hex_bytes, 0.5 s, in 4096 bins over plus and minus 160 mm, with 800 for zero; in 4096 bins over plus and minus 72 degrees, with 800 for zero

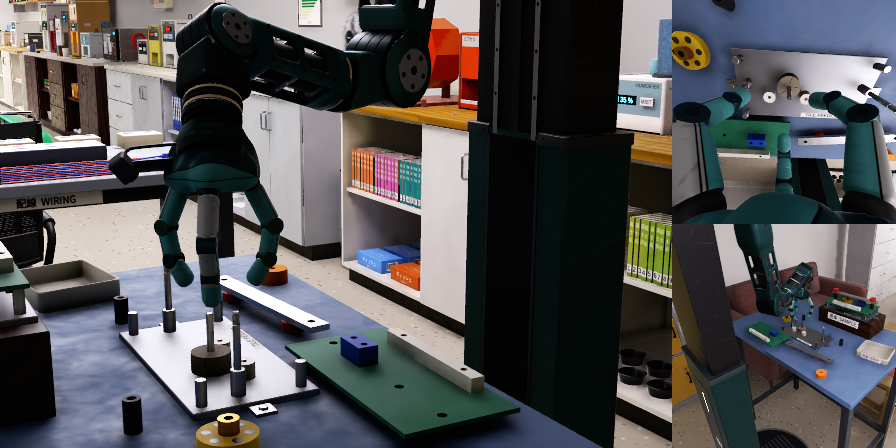R -121 254 914, 1 100 0, -1 0 100, 73, tips 0 -52 153, 36 21 153, -35 20 153. Base. Camera 1202, 0 21 98, 100 1 0

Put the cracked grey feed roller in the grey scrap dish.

86B82BA2680180184CAB780089C7F47887BD7E188C7AE7E1800800800
